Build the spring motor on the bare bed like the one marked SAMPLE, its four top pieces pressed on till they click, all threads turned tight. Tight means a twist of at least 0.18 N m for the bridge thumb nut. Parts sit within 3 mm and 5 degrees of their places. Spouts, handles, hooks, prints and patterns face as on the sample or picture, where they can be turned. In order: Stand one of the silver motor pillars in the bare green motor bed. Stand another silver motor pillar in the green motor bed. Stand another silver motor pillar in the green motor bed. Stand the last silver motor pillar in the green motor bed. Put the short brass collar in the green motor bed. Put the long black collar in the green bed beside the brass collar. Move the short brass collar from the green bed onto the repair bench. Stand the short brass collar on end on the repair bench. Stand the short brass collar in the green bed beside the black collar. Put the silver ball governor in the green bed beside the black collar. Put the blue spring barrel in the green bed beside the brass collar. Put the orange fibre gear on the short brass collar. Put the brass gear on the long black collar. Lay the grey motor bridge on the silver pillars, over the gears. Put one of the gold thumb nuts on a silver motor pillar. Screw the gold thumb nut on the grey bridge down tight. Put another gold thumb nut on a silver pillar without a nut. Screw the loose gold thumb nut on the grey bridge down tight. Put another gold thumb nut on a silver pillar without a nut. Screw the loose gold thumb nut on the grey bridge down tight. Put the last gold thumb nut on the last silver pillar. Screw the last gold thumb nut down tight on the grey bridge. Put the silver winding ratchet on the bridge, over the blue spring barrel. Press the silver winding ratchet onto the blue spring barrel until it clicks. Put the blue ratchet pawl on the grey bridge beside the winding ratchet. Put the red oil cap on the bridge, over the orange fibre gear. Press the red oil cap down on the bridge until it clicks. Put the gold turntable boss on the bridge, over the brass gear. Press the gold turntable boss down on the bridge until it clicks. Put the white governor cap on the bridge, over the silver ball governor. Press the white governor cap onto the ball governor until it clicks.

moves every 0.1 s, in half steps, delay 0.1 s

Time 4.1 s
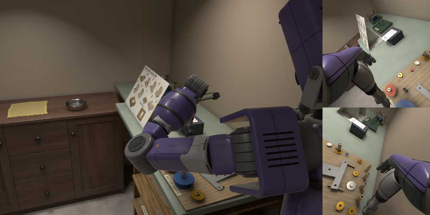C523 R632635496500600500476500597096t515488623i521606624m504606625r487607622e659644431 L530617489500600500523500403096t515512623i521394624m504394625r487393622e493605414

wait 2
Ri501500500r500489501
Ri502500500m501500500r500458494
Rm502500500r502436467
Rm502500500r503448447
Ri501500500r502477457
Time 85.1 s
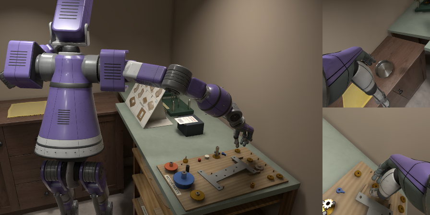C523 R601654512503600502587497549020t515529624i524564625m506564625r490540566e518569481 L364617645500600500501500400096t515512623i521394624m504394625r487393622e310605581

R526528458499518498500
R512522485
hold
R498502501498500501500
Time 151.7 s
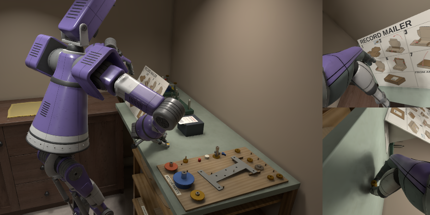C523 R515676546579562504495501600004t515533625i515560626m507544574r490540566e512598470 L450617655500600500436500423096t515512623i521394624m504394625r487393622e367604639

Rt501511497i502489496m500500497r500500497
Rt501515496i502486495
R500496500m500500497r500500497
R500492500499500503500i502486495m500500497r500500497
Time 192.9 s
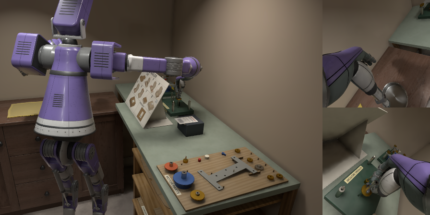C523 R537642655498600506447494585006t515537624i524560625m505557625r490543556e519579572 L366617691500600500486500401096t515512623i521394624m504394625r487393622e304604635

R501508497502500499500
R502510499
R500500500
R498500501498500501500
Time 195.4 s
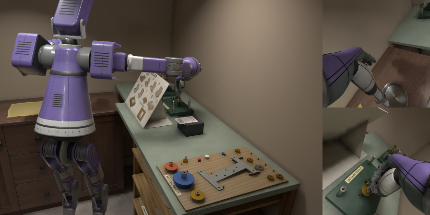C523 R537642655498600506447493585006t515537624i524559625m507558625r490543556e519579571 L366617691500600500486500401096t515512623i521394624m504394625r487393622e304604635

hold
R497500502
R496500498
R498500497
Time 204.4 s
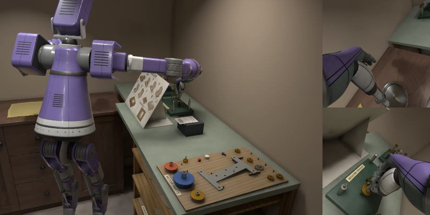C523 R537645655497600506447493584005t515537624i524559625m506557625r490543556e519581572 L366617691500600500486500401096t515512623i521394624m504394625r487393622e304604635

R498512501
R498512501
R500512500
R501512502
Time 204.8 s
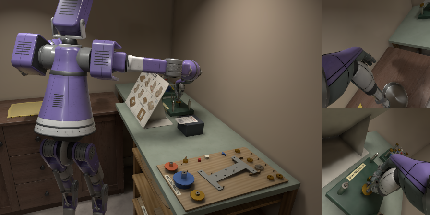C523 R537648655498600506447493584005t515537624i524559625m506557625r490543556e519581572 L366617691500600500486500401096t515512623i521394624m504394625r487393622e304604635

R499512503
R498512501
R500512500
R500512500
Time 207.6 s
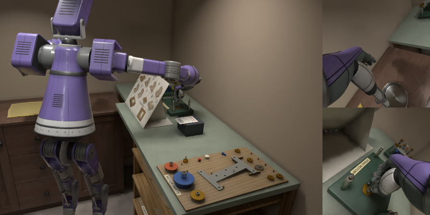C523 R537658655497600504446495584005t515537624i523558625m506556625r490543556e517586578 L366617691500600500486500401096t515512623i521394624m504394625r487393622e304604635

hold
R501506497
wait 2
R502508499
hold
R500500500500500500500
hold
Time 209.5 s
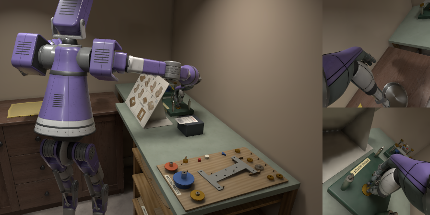C523 R537658655497600504446495584012t515533625i524562625m506560625r490543556e517586577 L366617691500600500486500401096t515512623i521394624m504394625r487393622e304604635

Rt500497499i500502500m500504500r500499506
Ri500499500m500501500r500499506
R500490500t500497500i500502500m500503500r500499505
R500466500
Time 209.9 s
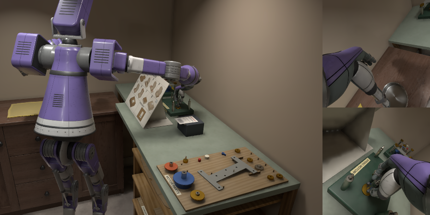C523 R537658655497600504446495584020t515529624i524565625m506565625r490541563e517586577 L366617691500600500486500401096t515512623i521394624m504394625r487393622e304604635

R503444486500498500500m500503500r500499502
R508432455499490498500
R515444418499482498500
R522470386496476498500
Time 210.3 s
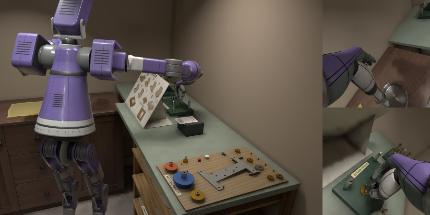C523 R538647650497600504443495582026t514526625i524568625m506568625r490540566e519582572 L366617691500600500486500401096t515512623i521394624m504394625r487393622e304604635

R523494366496474498500
R520504356496470498500
R513506356496470498500
R505506359496470498500
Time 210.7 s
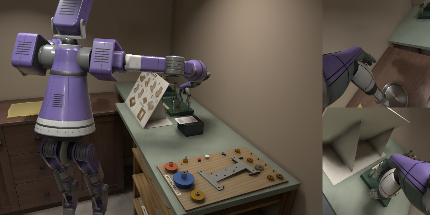C523 R542645623499600502428498569026t514526625i524568625m506568625r490540566e519575556 L366617691500600500486500401096t515512623i521394624m504394625r487393622e304604635

R496504355497470499500e486470427
R484504355499470503500
R472504358500470504500
R462506361499470506500
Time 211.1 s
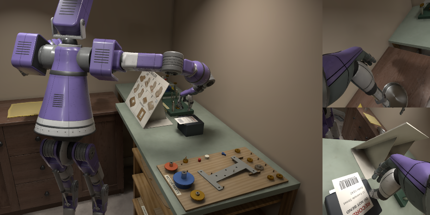C523 R541646593499600501415499553026t514526625i524568625m506568625r490540566e516568541 L366617691500600500486500401096t515512623i521394624m504394625r487393622e304604635

R458504366499470506500
R458504373501472506500
R465510393500476504500
R478524429499484503500
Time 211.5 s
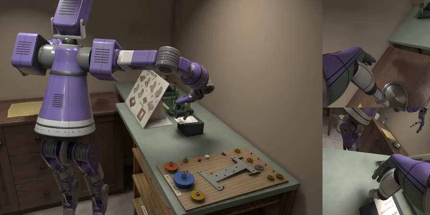C523 R532647566496600502406495535026t514526625i524568625m506568625r490540566e510561527 L366617691500600500486500401096t515512623i521394624m504394625r487393622e304604635

R488526465
R496518490
hold
hold
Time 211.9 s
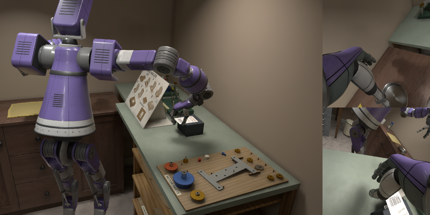C523 R530651560495600501405495530026t514526625i524568625m506568625r490540566e508561524 L366617691500600500486500401096t515512623i521394624m504394625r487393622e304604635

hold
B497498498
R500500500 B488492491
B474484482
B462477473
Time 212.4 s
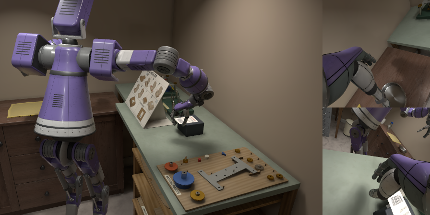C523 R531650555495600501405495532026t514526625i524568625m506568625r490540566e509561521 L369618690500600499485499401096t515512623i521394624m504394625r487393622e306604634

B455473469
B455473469
B462477474
B475485482
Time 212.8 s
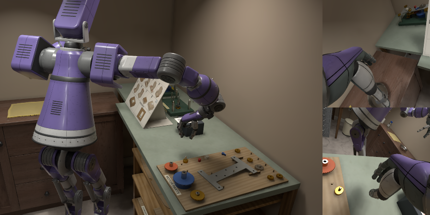C523 R538651523495600502408495540026t514526625i524568625m506568625r490540566e513561494 L388617670500600500477500403096t515512623i521394624m504394625r487393622e319604622

B489494492
hold
hold
hold
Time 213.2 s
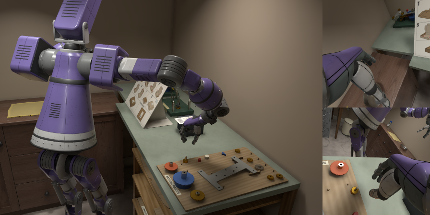C523 R539651515495600502409495542026t514526625i524568625m506568625r490540566e513561483 L392617666500600500474500403096t515512623i521394624m504394625r487393622e324604617

hold
hold
hold
hold
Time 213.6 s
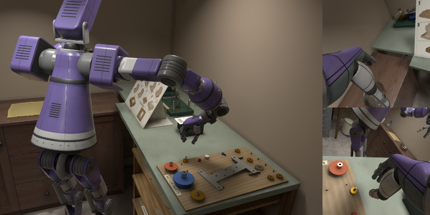C523 R539651515495600502409495542026t514526625i524568625m506568625r490540566e513561483 L392617666500600500474500403096t515512623i521394624m504394625r487393622e324604618

R496500482500502500500
R492502453500504500500
R488504418500508500500e465504458
R482504394499512498500e449516440
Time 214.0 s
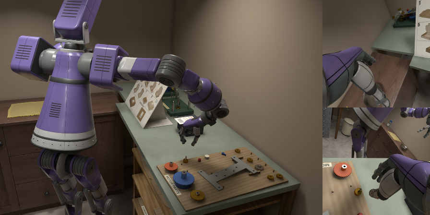C523 R538651510495600502410495543026t514526625i524568625m506568625r490540566e512561481 L392617666500600500474500403096t515512623i521394624m504394625r487393622e324604618

R476506376499514498500e442520437
R474508370500514500500
R478508375500512500500
R481506392499512498500
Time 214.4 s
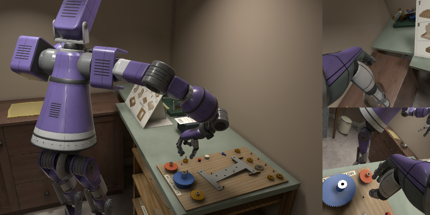C523 R533652485496600503415495552026t514526625i524568625m506568625r490540566e501564470 L392617666500600500474500403096t515512623i521394624m504394625r487393622e324604618

R486504420499508498500
R491502451500504500500
R497502476498502501500
hold
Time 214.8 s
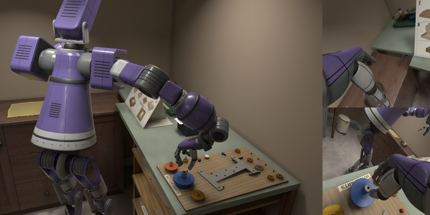C523 R531653470497600503417495556026t514526625i524568625m506568625r490540566e496566466 L392617666500600500474500403096t515512623i521394624m504394625r487393622e324604618

R500500500
hold
R500502500
R500514500
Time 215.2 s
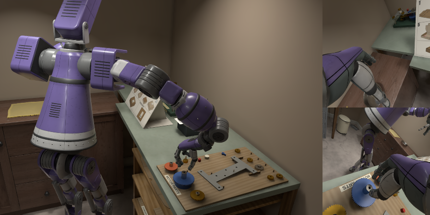C523 R531653470496600502418496557026t514526625i524568625m506568625r490540566e496566466 L392617666500600500474500403096t515512623i521394624m504394625r487393622e324604618

R501528502e498530497
R501538502
R500540500
R502536499
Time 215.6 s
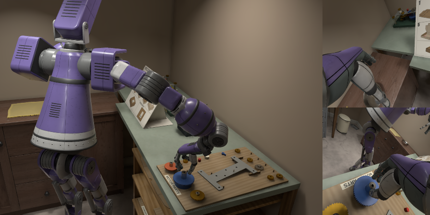C523 R531659470496600502418496557026t514526625i524568625m506568625r490540566e496571465 L392617666500600500474500403096t515512623i521394624m504394625r487393622e324604618

R500530500e500528500
R500518500e496520498
R500506500
hold
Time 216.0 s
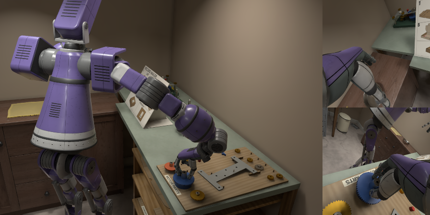C523 R531664470496600502418496556026t514526625i524568625m506568625r490540566e497577466 L392617666500600500474500403096t515512623i521394624m504394625r487393622e324604618

Rt501505500i500498500m500497500
Rt501507500i500495500m500495500
Rm500495500
Rt500506500i500495500m500495500
Rt500500499i500495500m500495500
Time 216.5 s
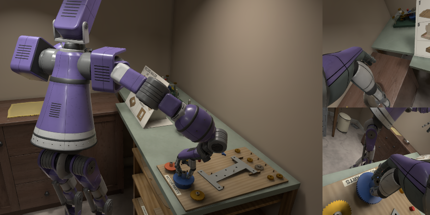C523 R531664470496600502418496557017t515531625i524564625m506564625r490540566e497577466 L392617666500600500474500403096t515512623i521394624m504394625r487393622e324604618

Rt500502499i500499500m500499500
Rt501511496i499495498m500496497r500500499
Rt502522493i498492497m500493496r500500497
Rt503527490i498488496m499489495
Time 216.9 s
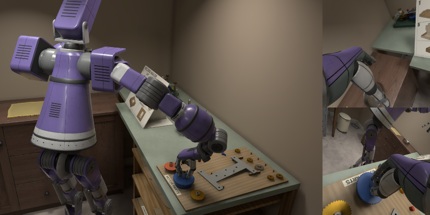C523 R531664470496600502418496557014t515533624i524562625m506561625r490540565e497577466 L392617666500600500474500403096t515512623i521394624m504394625r487393622e324604618

Rr500500497
Rr500500497
Ri497487495
Rr500500497
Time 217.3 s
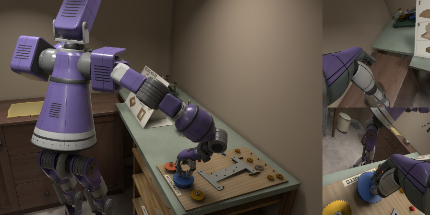C523 R531664470496600502418496557011t515535624i525563625m505560624r490540561e497577466 L392617666500600500474500403096t515512623i521394624m504394625r487393622e324604618

R500496500
R500476500r500501497
R502452508500502500500
R513442544500510500500
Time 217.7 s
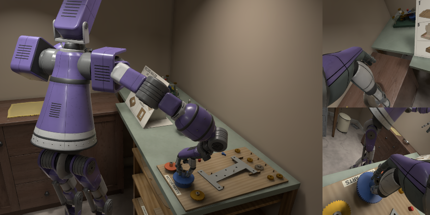C523 R531662470496600502418496557011t515535624i524563625m505560625r490541558e496576465 L393617666500600500474500403096t515512623i521394624m504394625r487393622e324604618

R526444585502518499500t502523490r500501498
R537456618502524499500e517472513
R542468629500528500500e527480521
R543476635500528500500t502523491i497486495m501491496r500502499e533490527
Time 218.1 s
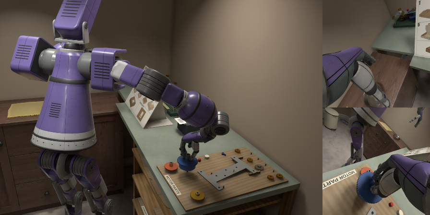C523 R537652487497600502426496567011t515535624i524563625m505560625r490542556e496569466 L392617666500600500474500403096t515512623i521394624m504394625r487393622e324604618

R545476634502530499500e533494527
R543474635502530499500e538496531
R543472635502530499500e540496534
R542474634502528499500e541500540
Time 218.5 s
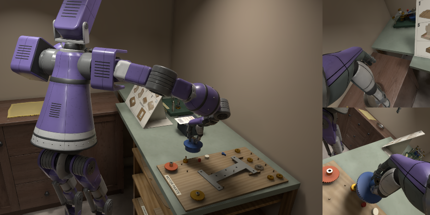C523 R545648514498600502441497581011t515535624i524563625m506560625r490544555e504567471 L393617666500600500474500403096t515512623i521394624m504394625r487393622e324604618

R545474634502530499500e542500545
R543476631502530499500e545502550
R543472635502530499500
R543474631502528499500
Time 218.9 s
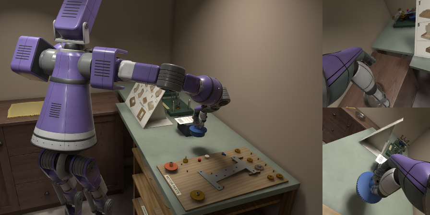C523 R554643542498600503459496591011t515535624i524563625m506560625r490544555e512567481 L393617666500600500474500403096t515512623i521394624m504394625r487393622e324604618

R543474631502528499500
R544474630502528499500
R543474628502528499500
R536478609502524499500
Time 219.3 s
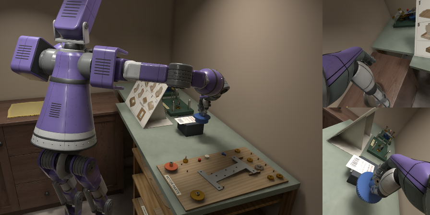C523 R563638569498600504477496597011t515535624i524563625m506560625r490544555e521569494 L393617666500600500474500403096t515512623i521394624m504394625r487393622e324604618

R530482592502520499500
R521486557501514497500
R512490530501508497500
R504494510
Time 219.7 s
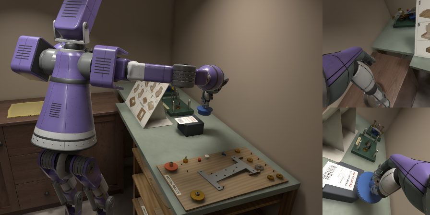C523 R568635585499600504489496599011t515535624i524563625m506560625r490544555e526572506 L393617667500600500474500403096t515512623i521394624m504394625r487393622e324604618

R501496502500502500500
hold
hold
B501500501
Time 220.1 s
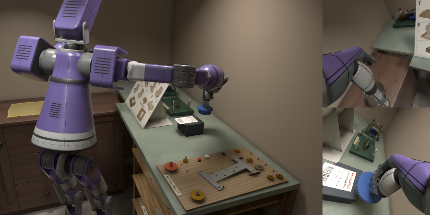C523 R569635586499600504491496599011t515535624i524563625m506560625r490544555e526572507 L393617666500600500474500403096t515512623i521394624m504394625r487393622e324604618

B507503509
B519508524
B533514542
B545520557
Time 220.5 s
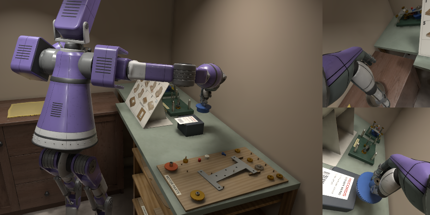C523 R566635596499600505487495599011t515535624i524563625m506560625r490544555e527572514 L387617669500600501479500402096t515512623i521394624m504394625r487393622e321604619

B552524567
B555525571
R497496499 B553524569
B548522563
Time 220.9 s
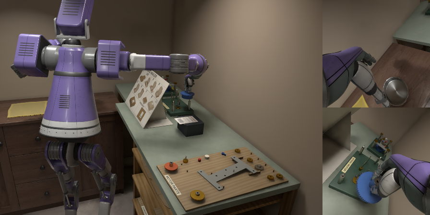C523 R546635650499600504468496595011t515535624i524563625m506561625r490544555e524572557 L357618688500600500497500400096t515512623i521394624m504394625r487393622e304604624

B539518552
B526512535
B513506517
hold
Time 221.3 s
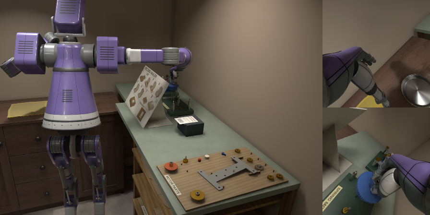C523 R527635684498600503456497590011t515535624i524563625m506561625r490544555e516572594 L334618697500600499510499400096t515512623i521394624m504394625r487393622e288604626

hold
hold
hold
hold
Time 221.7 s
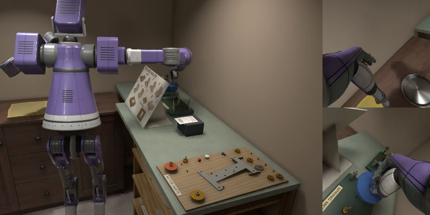C523 R527635683498600504456496590011t515535624i524563625m506561625r490544555e516572595 L334617696500600500510500401096t515512623i521394624m504394625r487393622e287604626

hold
hold
R500508493
R500516488
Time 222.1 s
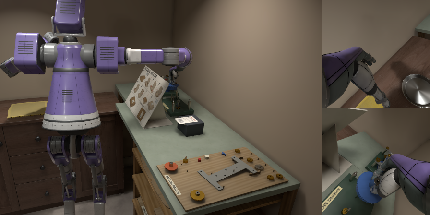C523 R527635684498600504456496590011t515535624i524563625m506561625r490544555e516572595 L334617696500600500511500401096t515512623i521394624m504394625r487393622e287604626

R501518490
R500510496
hold
hold
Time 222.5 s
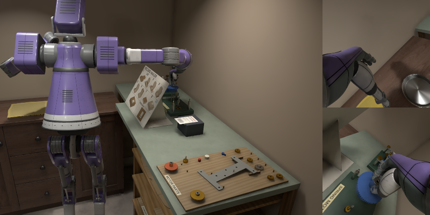C523 R527639682498600504456496590011t515535624i524563625m506561625r490544555e516572594 L334617696500600500511500401096t515512623i521394624m504394625r487393622e287604626

hold
R499500498
R501504497503500498500t502522491i497485494
R501508497
R500508500503500498500
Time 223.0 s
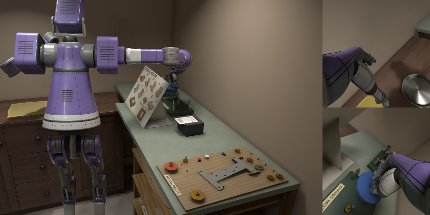C523 R527640682499600505456495590011t515535624i524563625m506561625r490544555e516572594 L334617696500600500511500401096t515512623i521394624m504394625r487393622e287604626

R500508500
R500510500
R500510500
R500508500
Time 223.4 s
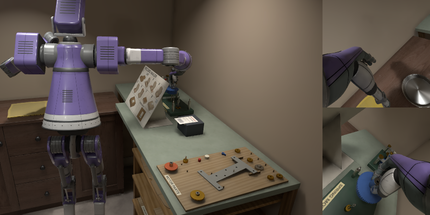C523 R527642682500600506456495590011t515535624i524563625m506560625r490544555e516572594 L334617696500600500511500401096t515512623i521394624m504394625r487393622e287604626

R499508498
R499508498
hold
hold
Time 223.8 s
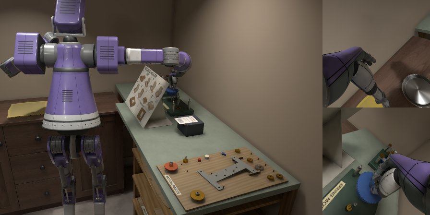C523 R527645682500600506456495590011t515535624i524563625m506560625r490544555e516573595 L334617696500600500511500401096t515512623i521394624m504394625r487393622e287604626

hold
R500510500
R500524500
R500534500
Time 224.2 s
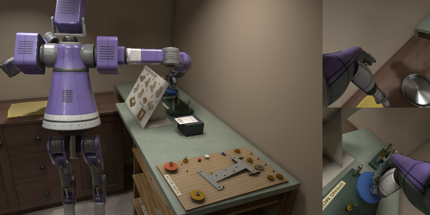C523 R527646682500600506456495589011t515535624i524563625m506560625r490544555e516573595 L334617696500600500511500401096t515512623i521394624m504394625r487393622e287604626

R500534500
R499534498
R499534498
R500532500
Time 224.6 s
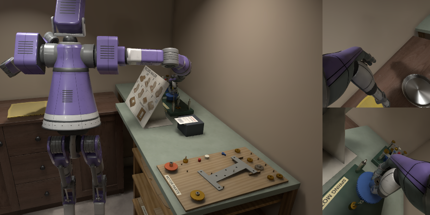C523 R527653682499600506456495589011t515535624i524563625m506561625r490544555e515575598 L334617696500600500511500401096t515512623i521394624m504394625r487393622e287604626

R500528500
R500514500
hold
R499498498
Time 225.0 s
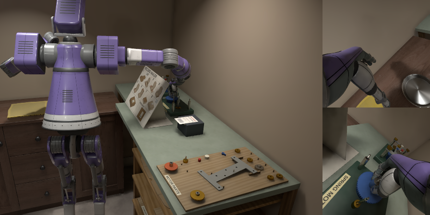C523 R527659682500600506456495589011t515535624i524563625m506561625r490544555e515577601 L334617696500600500511500401096t515512623i521394624m504394625r487393622e287604626

hold
R499500498t501517494i498489496m500492496
Rt500506498i499496499m500497499
Rt500499500i500501500m500501500
Rt500499500i500501500
Rt500498500i500502500m500502500
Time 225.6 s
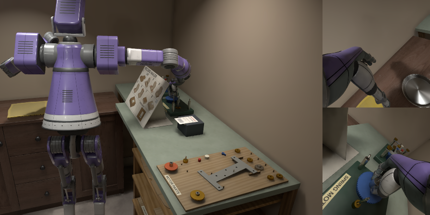C523 R527659682500600506456495590013t515534624i524564625m506561625r490544555e515577601 L334617696500600500511500401096t515512623i521394624m504394625r487393622e287604626

R500500500t500498500i500502500m500502500
Rt500494500i500505500m500505500r500499502
Ri500505500m500505500r500498506
Ri500503500r500497506
Rt500498500i500499500m500501500r500498507
